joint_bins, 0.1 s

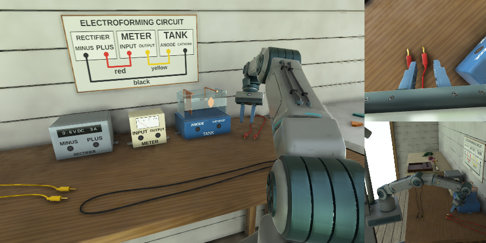R joints 44 60 12 42 -1 104 -160, 541 -360 70, -26 38 -89, 82 57 1, 30. Torso joints 455. Base. Camera -65 273 347, 84 -45 -31, -48 -87 -5

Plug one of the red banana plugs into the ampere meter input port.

128 128 128 134 127 122 126 70 128 128 128 128
